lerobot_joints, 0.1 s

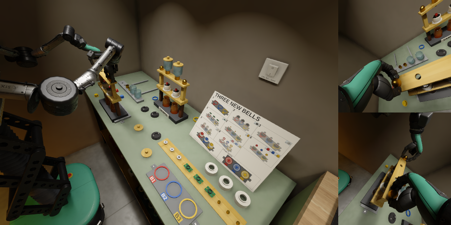R joints 66 22 -57 74 87 -79 -48, 518 -5 1049, 0 0 -100, -1 100 0, 24, tips 15 27 124, 24 67 125, 6 64 125, -10 40 66, -21 39 59. L joints 36 39 -29 113 26 -94 45, 517 225 1052, 1 1 -100, -98 -21 -1, 24, tips 15 -24 124, 24 -61 126, 6 -64 125, -10 -40 66, -21 -39 59. Torso joints 361. Base. Camera 305 -808 1443, 48 61 -62, 80 -59 4
{"right_j1.pos": 66.2, "right_j2.pos": 21.5, "right_j3.pos": -56.7, "right_j4.pos": 74.4, "right_j5.pos": 87.4, "right_j6.pos": -79.0, "right_j7.pos": -47.6, "right_grip.pos": 25, "right_thumb_x.pos": 14.9, "right_thumb_y.pos": 26.6, "right_thumb_z.pos": 124.2, "right_index_x.pos": 23.6, "right_index_y.pos": 66.7, "right_index_z.pos": 125.1, "right_middle_x.pos": 6.0, "right_middle_y.pos": 64.0, "right_middle_z.pos": 125.0, "right_ring_x.pos": -9.7, "right_ring_y.pos": 40.0, "right_ring_z.pos": 66.1, "right_little_x.pos": -21.3, "right_little_y.pos": 39.0, "right_little_z.pos": 59.4, "left_j1.pos": 35.9, "left_j2.pos": 39.3, "left_j3.pos": -28.6, "left_j4.pos": 112.7, "left_j5.pos": 26.1, "left_j6.pos": -93.5, "left_j7.pos": 44.9, "left_grip.pos": 25, "left_thumb_x.pos": 15.0, "left_thumb_y.pos": -24.2, "left_thumb_z.pos": 124.2, "left_index_x.pos": 24.1, "left_index_y.pos": -61.5, "left_index_z.pos": 125.7, "left_middle_x.pos": 5.9, "left_middle_y.pos": -64.4, "left_middle_z.pos": 125.1, "left_ring_x.pos": -9.9, "left_ring_y.pos": -40.0, "left_ring_z.pos": 66.1, "left_little_x.pos": -21.4, "left_little_y.pos": -38.8, "left_little_z.pos": 59.3, "t1.pos": 361.0, "forward.pos": 0.0, "left.pos": 0.0, "turn_left.pos": 0.0}

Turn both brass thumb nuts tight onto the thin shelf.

{"right_j1.pos": 66.0, "right_j2.pos": 21.8, "right_j3.pos": -56.7, "right_j4.pos": 74.9, "right_j5.pos": 87.0, "right_j6.pos": -78.5, "right_j7.pos": -46.5, "right_grip.pos": 6, "right_thumb_x.pos": 15.9, "right_thumb_y.pos": 37.6, "right_thumb_z.pos": 122.2, "right_index_x.pos": 23.6, "right_index_y.pos": 62.5, "right_index_z.pos": 124.1, "right_middle_x.pos": 6.0, "right_middle_y.pos": 61.7, "right_middle_z.pos": 124.2, "right_ring_x.pos": -9.7, "right_ring_y.pos": 40.0, "right_ring_z.pos": 63.2, "right_little_x.pos": -20.3, "right_little_y.pos": 39.0, "right_little_z.pos": 56.4, "left_j1.pos": 35.8, "left_j2.pos": 39.6, "left_j3.pos": -28.4, "left_j4.pos": 112.7, "left_j5.pos": 26.7, "left_j6.pos": -92.9, "left_j7.pos": 44.1, "left_grip.pos": 7, "left_thumb_x.pos": 15.0, "left_thumb_y.pos": -32.2, "left_thumb_z.pos": 123.2, "left_index_x.pos": 23.1, "left_index_y.pos": -59.5, "left_index_z.pos": 124.7, "left_middle_x.pos": 5.9, "left_middle_y.pos": -59.4, "left_middle_z.pos": 124.1, "left_ring_x.pos": -9.9, "left_ring_y.pos": -40.0, "left_ring_z.pos": 64.1, "left_little_x.pos": -21.4, "left_little_y.pos": -39.8, "left_little_z.pos": 57.3, "t1.pos": 361.0, "forward.pos": -0.2, "left.pos": -0.1, "turn_left.pos": 0.0}
